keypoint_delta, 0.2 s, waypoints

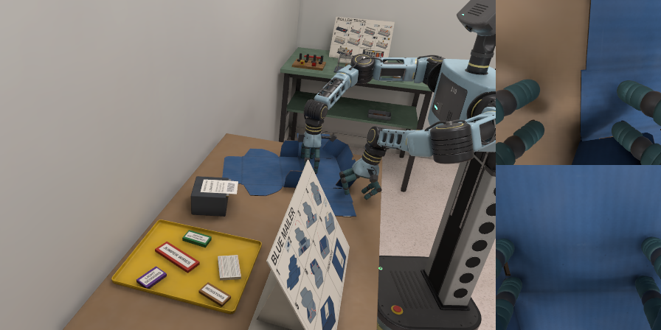R 269 780 1421, 0 100 0, 0 0 -100, 100, tips 18 -58 131, 19 58 131, -19 58 131, -19 -58 131. L 398 773 1199, -22 98 0, -98 -22 0, 54, tips 18 35 118, 19 -35 118, -19 -35 118, -19 35 118. Base. Camera 795, 2 49 87, 100 -4 0

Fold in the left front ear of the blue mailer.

R500513501501499504503499495t500501500i500503500m500500500r500502501 L491497533506502500498499500t500500500i500500500m500500500r500500500 B500500500
